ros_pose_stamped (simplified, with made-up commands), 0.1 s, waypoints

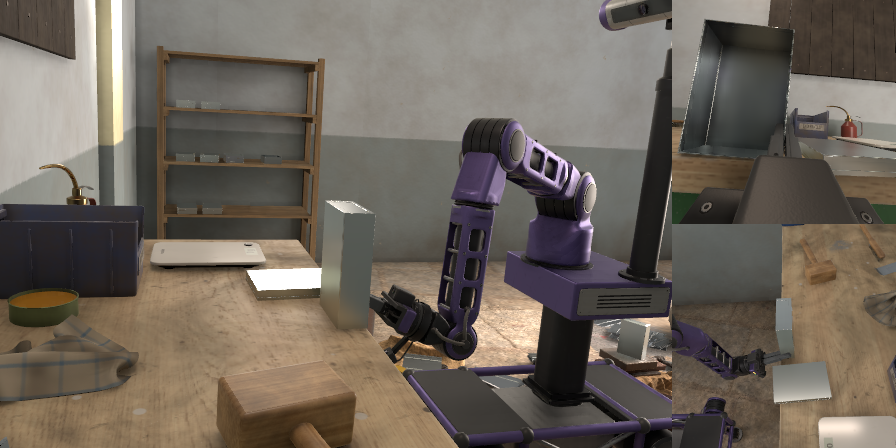R 603 247 33, 91 0 42, 0 -100 -1, 2. Camera 838 1156 317, -24 -95 -19, -97 24 6
pose: {position: {x: 0.6028, y: 0.2472, z: 0.0327}, orientation: {x: -0.540, y: 0.004, z: -0.842, w: 0.003}}
gripper: {position: 0.0016}

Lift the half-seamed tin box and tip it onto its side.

pose: {position: {x: 0.6031, y: 0.2466, z: 0.0274}, orientation: {x: -0.548, y: -0.001, z: -0.836, w: -0.003}}
gripper: {position: 0.0000}
